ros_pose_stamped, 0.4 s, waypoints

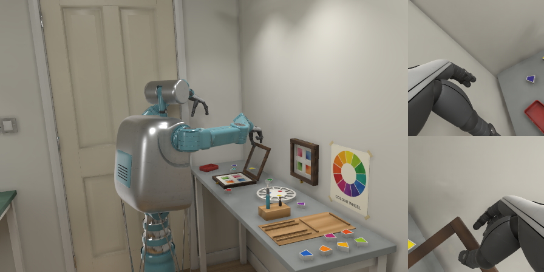R 724 23 198, 26 2 -97, 96 8 26, 29, tips 15 17 124, 15 78 125, 7 43 74. L 551 380 373, 0 0 -100, -100 0 0, 96, tips 15 12 123, 21 -106 124, 4 -106 125. Base. Camera -629 -1401 622, 55 81 -18, 82 -57 -5
right_pose: {position: {x: 0.7241, y: 0.0226, z: 0.1983}, orientation: {x: 0.670, y: 0.731, z: 0.094, w: 0.090}}
right_gripper: {position: 0.0288}
right_thumb: {thumb_x: 0.0147, thumb_y: 0.0166, thumb_z: 0.1240}
right_index: {index_x: 0.0153, index_y: 0.0775, index_z: 0.1252}
right_middle: {middle_x: 0.0065, middle_y: 0.0432, middle_z: 0.0737}
left_pose: {position: {x: 0.5507, y: 0.3802, z: 0.3729}, orientation: {x: 0.707, y: -0.707, z: 0.001, w: 0.001}}
left_gripper: {position: 0.0960}
left_thumb: {thumb_x: 0.0152, thumb_y: 0.0120, thumb_z: 0.1231}
left_index: {index_x: 0.0212, index_y: -0.1057, index_z: 0.1242}
left_middle: {middle_x: 0.0041, middle_y: -0.1062, middle_z: 0.1253}
base: {forward: 0.0000, left: 0.0000, turn_left: 0.000}

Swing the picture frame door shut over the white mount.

right_pose: {position: {x: 0.6926, y: 0.0317, z: 0.1842}, orientation: {x: 0.670, y: 0.731, z: 0.095, w: 0.091}}
right_thumb: {thumb_x: 0.0149, thumb_y: 0.0169, thumb_z: 0.1240}
right_index: {index_x: 0.0145, index_y: 0.0768, index_z: 0.1252}
right_middle: {middle_x: 0.0065, middle_y: 0.0433, middle_z: 0.0741}
left_pose: {position: {x: 0.5504, y: 0.3801, z: 0.3733}, orientation: {x: 0.707, y: -0.707, z: 0.001, w: 0.001}}
base: {forward: 0.0000, left: -0.0002, turn_left: 0.000}
